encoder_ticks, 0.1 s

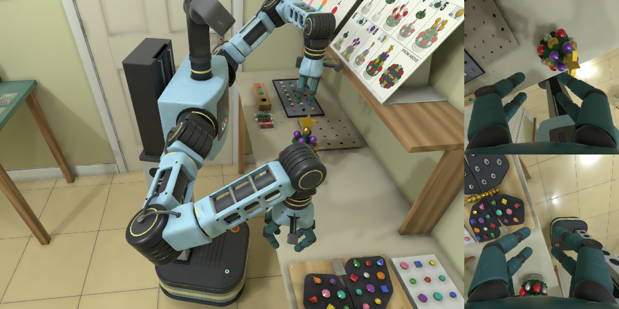R joints 139 96 -112 118 -81 115 26, 337 -421 1005, 0 0 -100, -100 1 0, 32, tips 19 -24 131, 19 24 131, -19 23 131, -19 -24 131. L joints 134 31 -101 103 -50 94 -33, 379 75 1091, -1 -1 -100, -21 -98 1, 49, tips 19 33 131, 19 -33 131, -19 -33 131, -19 33 131. Torso joints 614. Base. Camera 278 -834 1601, -12 75 -65, 99 16 0
3626,3140,770,3395,1124,3360,2346,32,19,-24,131,19,24,131,-19,23,131,-19,-24,131,3575,2400,895,3219,1478,3115,1677,49,19,33,131,19,-33,131,-19,-33,131,-19,33,131,614,0,0,2048

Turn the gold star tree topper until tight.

3625,3141,769,3394,1122,3358,2343,31,18,-23,131,19,24,131,-19,23,131,-19,-23,131,3594,2482,887,3264,1469,3145,1650,50,19,33,131,19,-33,131,-19,-33,131,-19,33,131,614,0,0,2048
